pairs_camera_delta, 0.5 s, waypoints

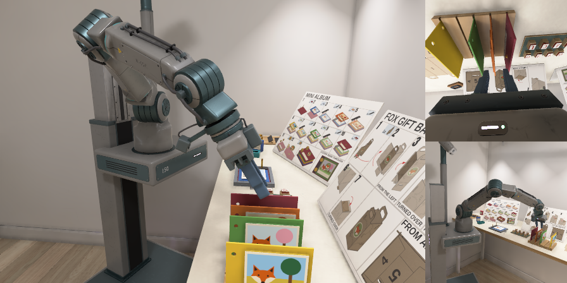R 92 85 532, 52 83 19, 9 -27 96, 30. Base. Camera 370, 0 -97 -26

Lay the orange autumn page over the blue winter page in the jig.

position x=+0 y=+8 z=-3 rotation rx=-0.1 ry=+2.0 rz=+0.2 | base forward=+0 left=+0 turn_left=+0.0
